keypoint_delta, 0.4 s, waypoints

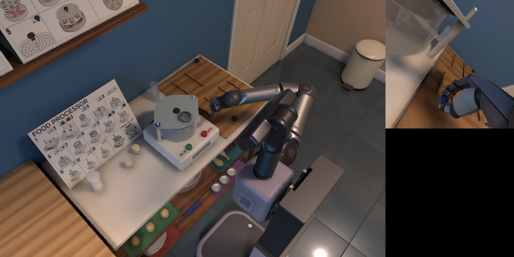R 113 1174 995, 0 100 0, -52 0 86, 14, tips 13 25 105, 20 52 106, 5 53 105, -8 34 49. Base. Camera 1257, 0 80 61, 100 0 0

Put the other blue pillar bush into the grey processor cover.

R472380498492500510507500485t502515495i498491497m500494497r500501498 B500500500
